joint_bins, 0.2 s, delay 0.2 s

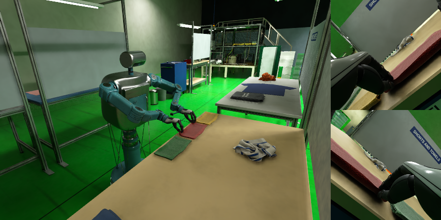R joints 78 4 -111 99 -6 -94 110, 527 45 830, 58 2 -82, 82 2 58, 0, tips 15 36 125, 21 50 126, 6 51 124. L joints 49 61 -79 124 -26 -65 97, 521 249 830, 57 2 -82, -82 -2 -57, 0, tips 15 -35 125, 22 -50 125, 6 -49 125. Torso joints 249. Base. Camera 1155 -978 1435, -57 75 -34, 81 59 -3

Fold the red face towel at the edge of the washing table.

128 128 128 128 128 128 128 27 126 102 138 130 151 135 127 142 131 128 128 128 128 128 128 128 26 125 153 138 130 105 135 127 113 132 128 128 128 128
